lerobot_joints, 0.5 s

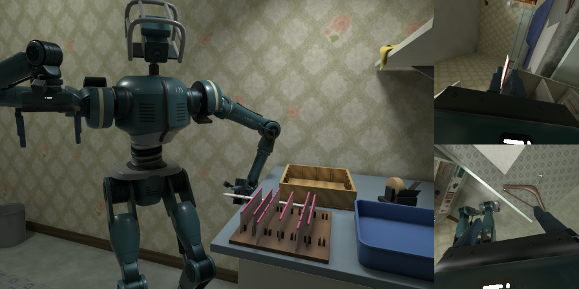R joints 159 86 -134 125 -72 107 -140, 307 -370 1049, 0 0 -100, 0 -100 0, 110. L joints 35 66 -131 91 48 93 72, 202 266 774, 58 -78 25, 15 -20 -97, 19. Torso joints 356. Base. Camera 1161 -403 1180, -84 51 -18, 52 86 2
{"right_j1.pos": 158.7, "right_j2.pos": 85.8, "right_j3.pos": -134.2, "right_j4.pos": 124.7, "right_j5.pos": -72.3, "right_j6.pos": 107.5, "right_j7.pos": -140.2, "right_grip.pos": 100, "left_j1.pos": 35.1, "left_j2.pos": 66.3, "left_j3.pos": -130.6, "left_j4.pos": 91.2, "left_j5.pos": 48.4, "left_j6.pos": 93.4, "left_j7.pos": 72.3, "left_grip.pos": 17, "t1.pos": 356.1, "forward.pos": 0.0, "left.pos": 0.0, "turn_left.pos": 0.0}

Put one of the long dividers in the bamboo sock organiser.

{"right_j1.pos": 158.7, "right_j2.pos": 85.8, "right_j3.pos": -134.2, "right_j4.pos": 124.7, "right_j5.pos": -72.3, "right_j6.pos": 107.5, "right_j7.pos": -140.2, "right_grip.pos": 100, "left_j1.pos": 33.5, "left_j2.pos": 66.6, "left_j3.pos": -126.4, "left_j4.pos": 91.5, "left_j5.pos": 47.7, "left_j6.pos": 91.2, "left_j7.pos": 73.8, "left_grip.pos": 24, "t1.pos": 356.3, "forward.pos": -0.1, "left.pos": 0.1, "turn_left.pos": 0.0}
